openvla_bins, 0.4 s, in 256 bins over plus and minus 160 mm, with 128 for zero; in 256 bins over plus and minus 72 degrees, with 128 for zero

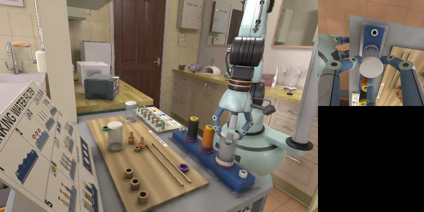R 219 94 557, -5 95 32, -99 -1 -14, 48, tips 0 -33 146, 27 17 146, -27 15 146. Base. Camera 382, 6 -95 -31

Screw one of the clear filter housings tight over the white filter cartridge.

128 128 128 125 188 148 59 128 128 128 128 128 128 128 128 128 128 128 128
